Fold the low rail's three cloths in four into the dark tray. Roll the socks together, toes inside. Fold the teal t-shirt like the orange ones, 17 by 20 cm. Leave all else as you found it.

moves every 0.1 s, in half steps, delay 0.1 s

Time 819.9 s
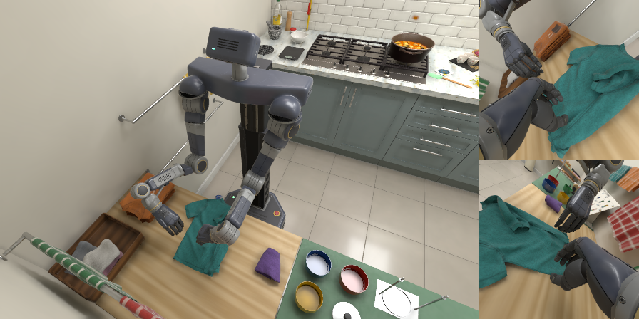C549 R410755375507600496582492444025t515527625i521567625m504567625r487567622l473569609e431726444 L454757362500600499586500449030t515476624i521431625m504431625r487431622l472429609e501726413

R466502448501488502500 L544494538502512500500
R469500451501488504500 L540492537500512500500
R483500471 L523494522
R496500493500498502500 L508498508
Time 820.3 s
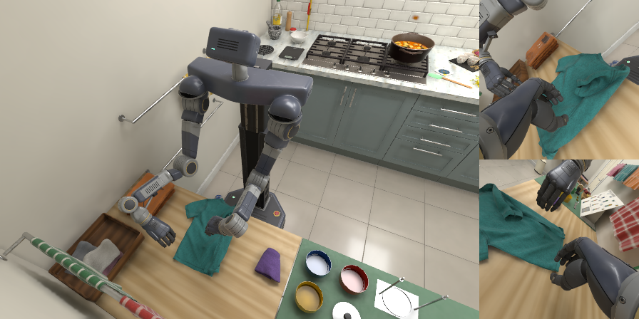C549 R403756363505600498588495452025t515527625i521567625m504567625r487567622l473569609e421715433 L463756370500600500581500441030t515476624i521431625m504431625r487431622l472429609e507730418

hold
hold
hold
hold
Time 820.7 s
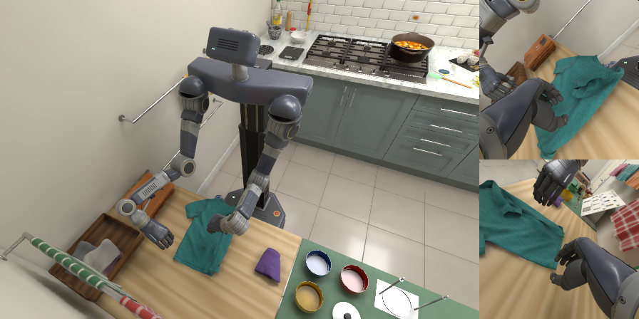C549 R402756362504600498588495453025t515527625i521567625m504567625r487567622l473569609e420714432 L464756371500600500581500441030t515476624i521431625m504431625r487431622l472429609e507730419

hold
L500500500
hold
R501498502
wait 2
R502500500 L506506516497504495500
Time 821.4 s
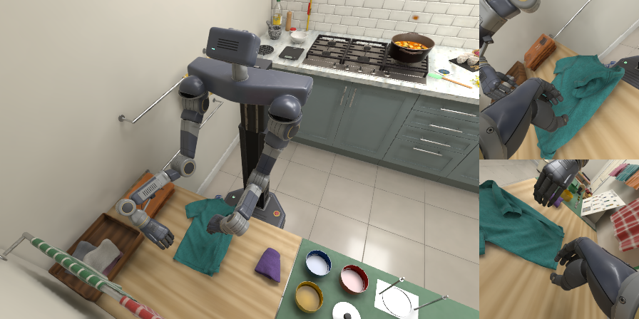C549 R402756362504600498588495453025t515527625i521567625m504567625r487567622l473569609e420714432 L463756371500600500581500441030t515476624i521431625m504431625r487431622l472429609e507730418

R504502499500498500500 L511514530494506492500
R504502499 L511516536494506492500
R504502499498498500500 L511516536494504492500
R504502499 L514518535494504492500
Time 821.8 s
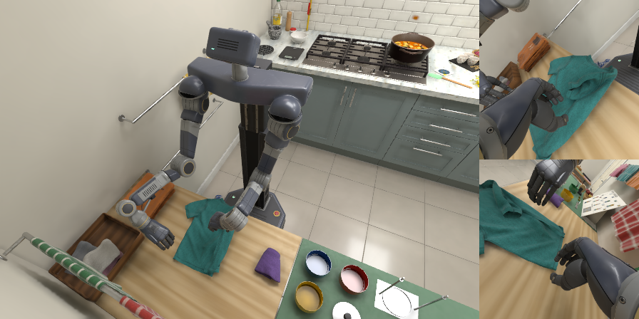C549 R403757362504600498589495454025t515527625i521567625m504567625r487567622l473569609e420714432 L465759376505600496578494438030t515476624i521431625m504431625r487431622l472429609e510732422

R505502497500498500500 L512518532494506492500
R505504497 L512516532494506492500
R502504499500498500500 L512516534494506492500
R504502499 L512518534492504492500
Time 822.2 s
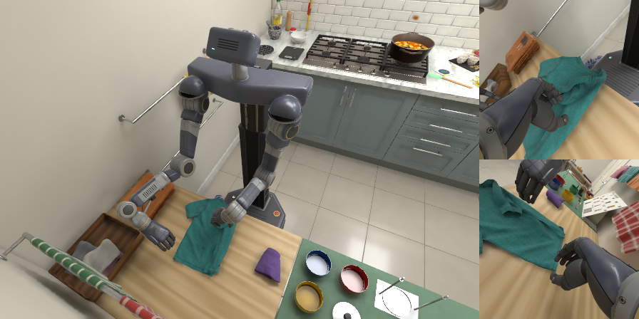C549 R403758361505600498589495455025t515527625i521567625m504567625r487567622l473569609e420713431 L468763383511599491575486436030t515476624i521431625m504431625r487431622l472429609e516735428

R504502499 L510518534492504492500
R505502497500498500500 L507516522496504493500
R505504497 L501514511495504495500
R505504497500498500500 L499516506495502495500
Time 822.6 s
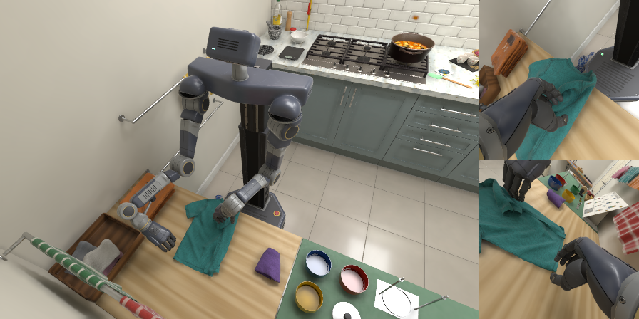C549 R404758360505600498590495456025t515527625i521567625m504567625r487567622l473569609e420713431 L470766389516598485572478434030t515476624i521431625m504431625r487431622l472429609e521736432

R505504497 L499516506495502495500
R505504495498498500500 L500514506495502497500
R505504497500496500500 L500514506497502497500
R505504497 L499514504497502495500
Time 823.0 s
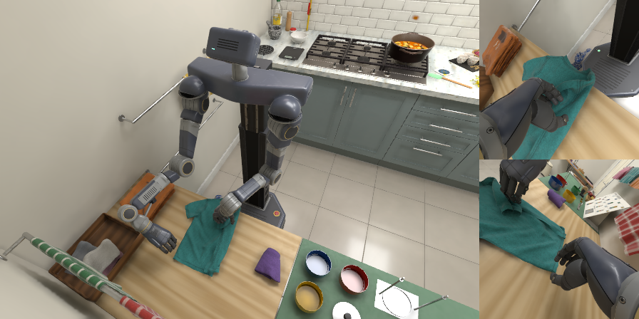C549 R405760359505600498590494458025t515527625i521567625m504567625r487567622l473569609e419712430 L470770390520596481570473434030t515476624i521431625m504431625r487431622l472429609e523736433

R505504497500498500500 L497514505495502495500
R505502497 L493508511
L492502516
R502498499 L489500518
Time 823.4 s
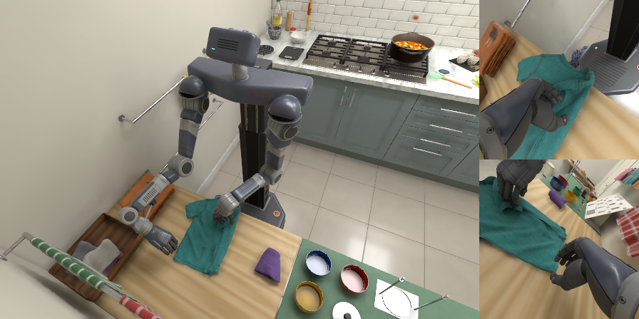C549 R405761358505600498591494459025t515527625i521567625m504567625r487567622l473569609e419710429 L469773391523595479568469434030t515476624i521431625m504431625r487431622l472429609e523736433

R502498499500498500500 L489500518
R502500499 L489500518
L487500517
R502500499 L487500517
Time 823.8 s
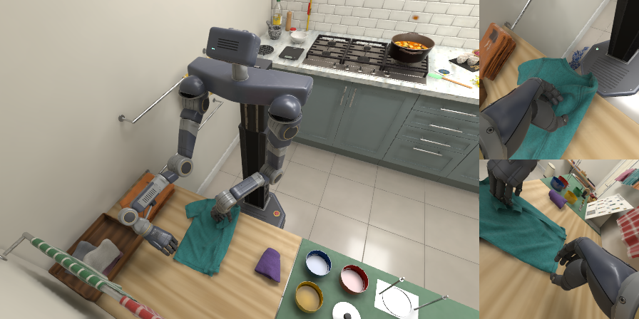C549 R406761357505600498592494460025t515527625i521567625m504567625r487567622l473569609e418709428 L466773394523595479568469434030t515476624i521431625m504431625r487431622l472429609e524737434

L489500518
R502500499498498500500 L489500520
R502500499 L487500519
R502498499 L489502518
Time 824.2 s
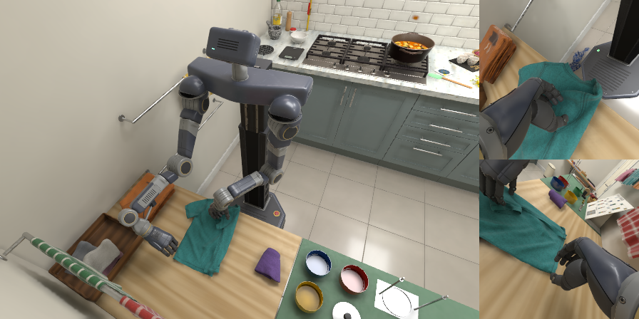C549 R406762356506600498592494461025t515527625i521567625m504567625r487567622l473569609e418709428 L463773398523595479568469434030t515476624i521431625m504431625r487431622l472429609e524737434

R502498499 L489502518
R504500499500498500500 L489500518
R504500499 L487500517
R502500499 L487500517
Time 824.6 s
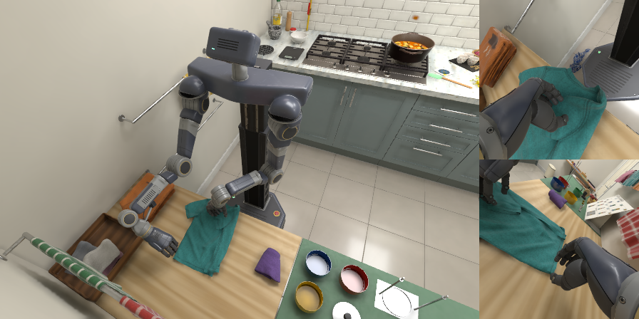C549 R406762356506600498592494462025t515527625i521567625m504567625r487567622l473569609e418708427 L460774402523595479568469434030t515476624i521431625m504431625r487431622l472429609e524737435

R502500499 L489500518
R502500499 L489500518
R502498499500498502500 L487498517
R503498497 L484492514503500503500e486498505
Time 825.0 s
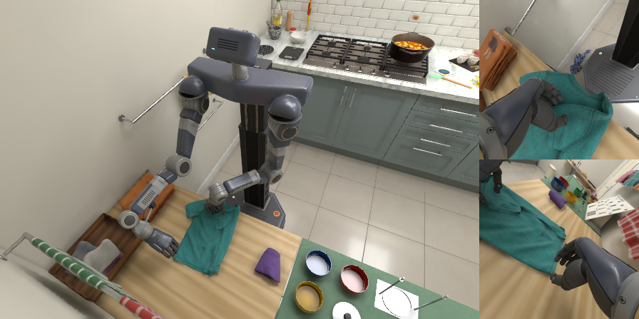C549 R406762355506600498592494462025t515527625i521567625m504567625r487567622l473569609e417707427 L458774406523595479568469434030t515476624i521431625m504431625r487431622l472429609e524737435

R505500497 L479488511505500505500
R507502498 L477484511506500508500
R507502498500498500500 L477484511506500508500
R507502498 L477484509506500508500
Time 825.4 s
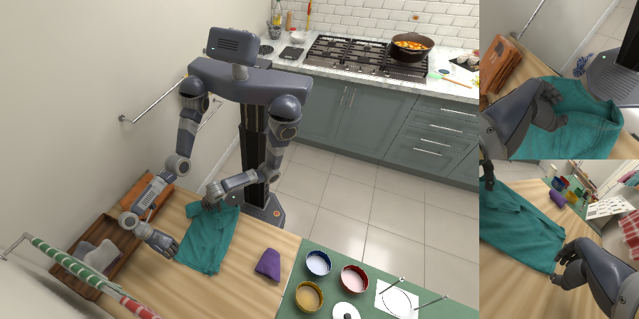C549 R407762354505600498593495463025t515527625i521567625m504567625r487567622l473569609e417706426 L453772408519596482569473433030t515476624i521431625m504431625r487431622l472429609e521736435

R505500497 L477484509507500506500
R505500497 L479484511507500506500
R505502497500498500500 L477484511506500508500
L469488509504502507500
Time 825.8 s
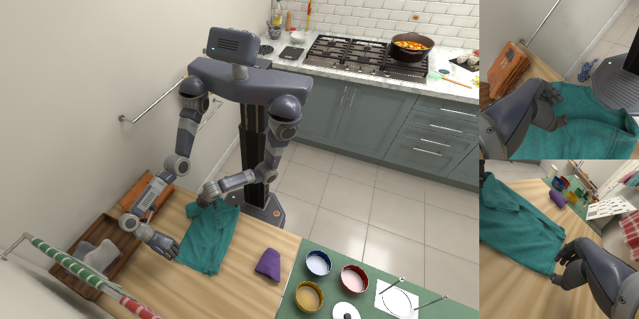C549 R408763353505600498593494463025t515527625i521567625m504567625r487567622l473569609e417704425 L447768410515598487570480432030t515476624i521431625m504431625r487431622l472429609e517735434

R504500501 L462492505505504505500
L458494504505504505500
L456496503505502505500
R504500501 L455496505507502506500
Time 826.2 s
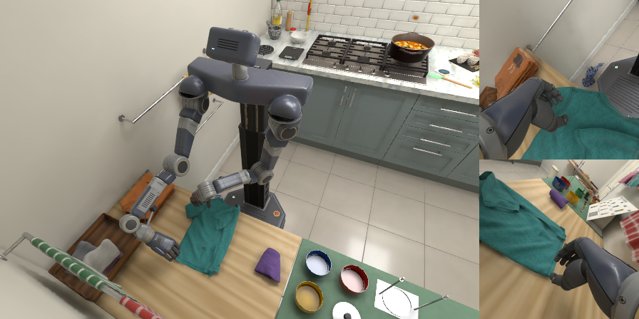C549 R408764352505600498593494464025t515527625i521567625m504567625r487567622l473569609e416703424 L438767411510599490569486429030t515476624i521431625m504431625r487431622l472429609e511734433

L457494506507502506500
R504500501 L460494504505504505500
L458496504505504505500
R503500503 L458496504505502505500
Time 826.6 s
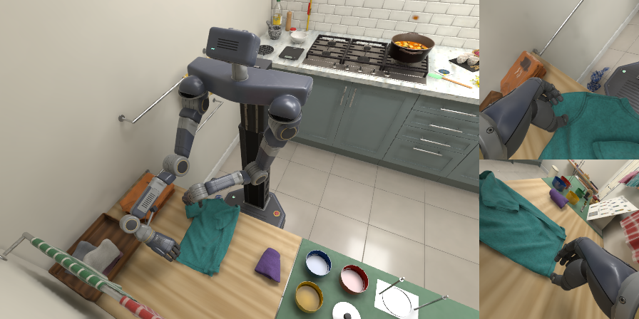C549 R409764352505600498593494464025t515527625i521567625m504567625r487567622l473569609e416703424 L428766412506600495568492427030t515476624i521431625m504431625r487431622l472429609e504731431

L458494504504502507500
R504500501 L458494504504502507500
R504500501 L460494502505502505500
L477496502503502503500
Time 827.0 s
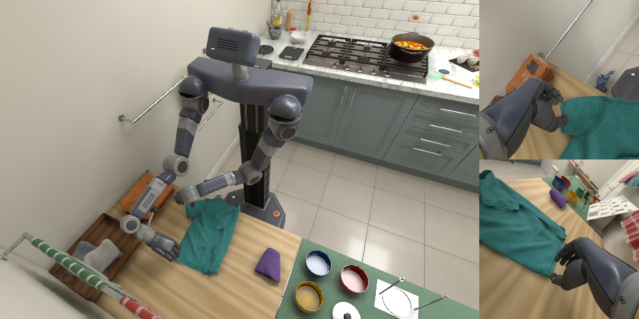C549 R409765352505600498593494464025t515527625i521567625m504567625r487567622l473569609e416703424 L418765413502600499567498426030t515476624i521431625m504431625r487431622l472429609e497727428

hold
hold
hold
hold
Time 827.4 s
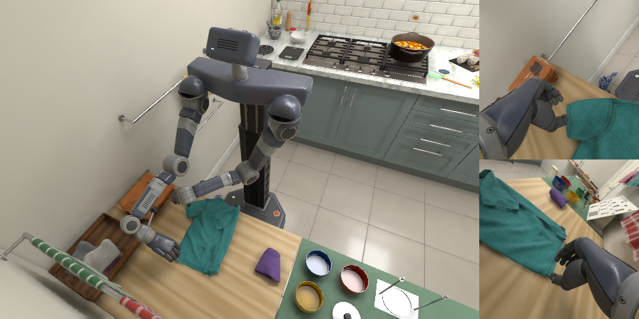C549 R409765352505600498593494464025t515527625i521567625m504567625r487567622l473569609e416703424 L415765413501600500566500425030t515476624i521431625m504431625r487431622l472429609e495726428

hold
R503498503
hold
hold
L500500502500490500500
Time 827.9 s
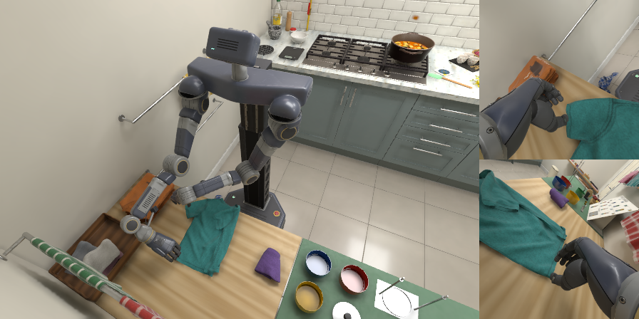C549 R409765352505600498593494464025t515527625i521567625m504567625r487567622l473569609e416703424 L415765413500600500566500425030t515476624i521431625m504431625r487431622l472429609e495726428

R503498503 L499500506500482500500
L500500506500478502500e510508519
R503498505 L499498506500478502500
L499498506500478500500
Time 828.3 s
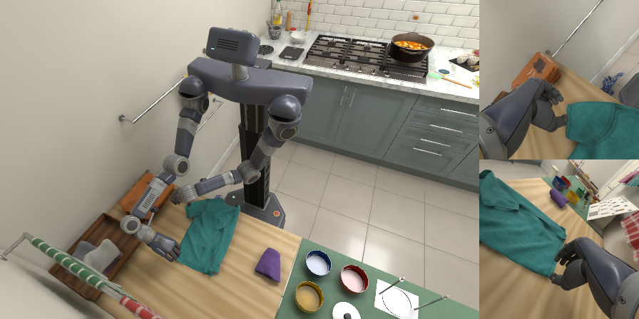C549 R409765352505600498593494464025t515527625i521567625m504567625r487567622l473569609e416703424 L414765414500600500575500433030t515476624i521431625m504431625r487431622l472429609e497727430

R503500503 L499500506500478500500
L499500506500478500500
R503498503 L499500506500478500500
L499500506500478502500
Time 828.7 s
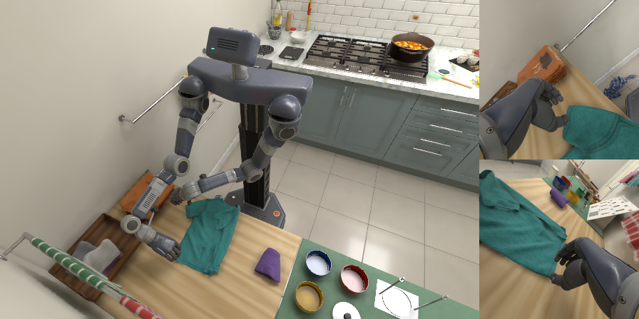C549 R409765352505600498593494464025t515527625i521567625m504567625r487567622l473569609e417704425 L413765415500600500585500447030t515476624i521431625m504431625r487431622l472429609e500729433

L499498506500480502500
R503500503 L501500504
L501500502500498500500
hold
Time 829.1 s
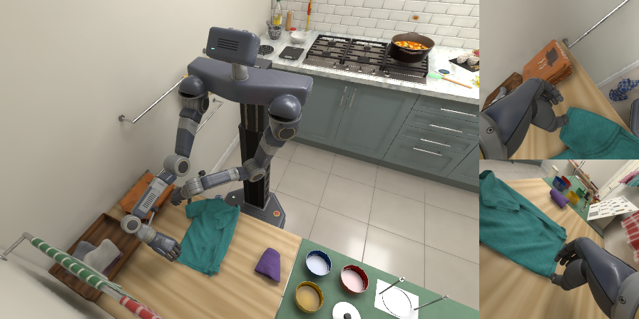C549 R409765352505600498593494464025t515527625i521567625m504567625r487567622l473569609e417704425 L413765416500600500591500459030t515476624i521431625m504431625r487431622l472429609e502730435

hold
hold
R503508503e502510499 L501508502e498510500
R503524503e502528499 L501524502e498528500
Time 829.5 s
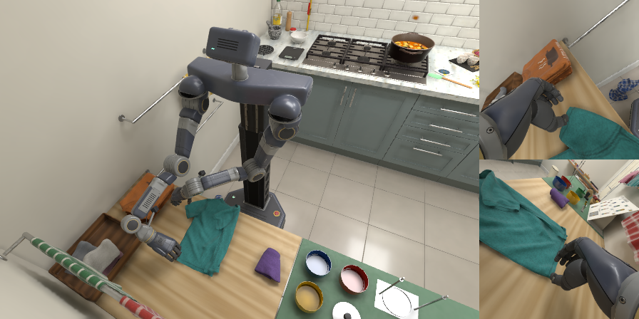C549 R409765352505600498593494464025t515527625i521567625m504567625r487567622l473569609e417704425 L413765416500600500591500459030t515476624i521431625m504431625r487431622l472429609e502730435

R501538502e499538498 L502538500e498540500
R500538500500502500500e498538500 L502540499e498542500
R502530500e498532500 L502532500e498534500
R503516503e498516500 L501516502e498518500
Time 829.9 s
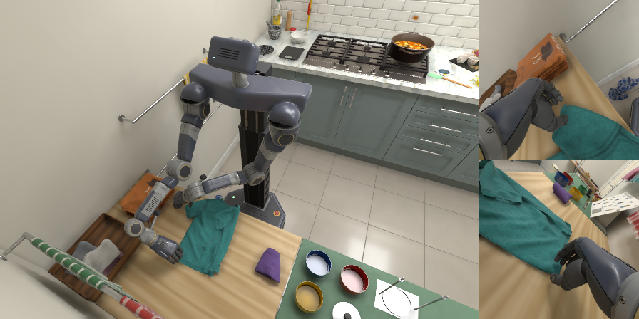C549 R409774352505600498593494464025t515527625i521567625m504567625r487567622l473569609e417712425 L413774416500600500591500459030t515476624i521431625m504431625r487431622l472429609e502738435

hold
hold
hold
hold
hold
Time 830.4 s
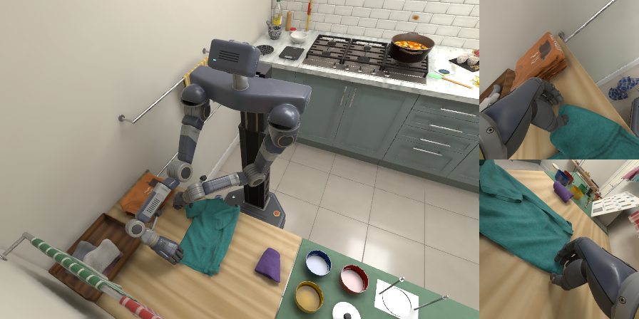C549 R409775352505600498593494464025t515527625i521567625m504567625r487567622l473569609e417715425 L413775416500600500591500459030t515476624i521431625m504431625r487431622l472429609e502740435

L502500500
R501500502 L502502500
R503504503 L502504500
R502504500 L502504500
R502504500 L502504500
